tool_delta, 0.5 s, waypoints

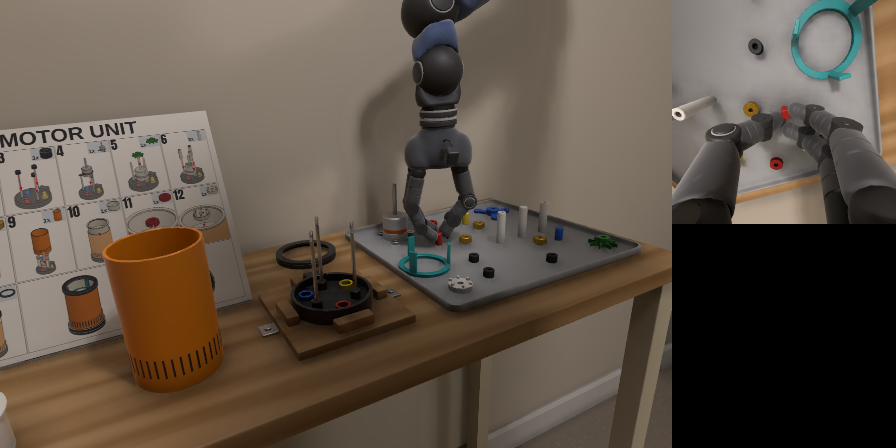R 164 272 740, 1 100 0, -100 1 0, 1, tips 0 -13 176, 15 14 179, -15 8 177. Base. Camera 307, -2 32 95, 100 7 0

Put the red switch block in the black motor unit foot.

R501500489500500499499t500506498i500492497m500500500
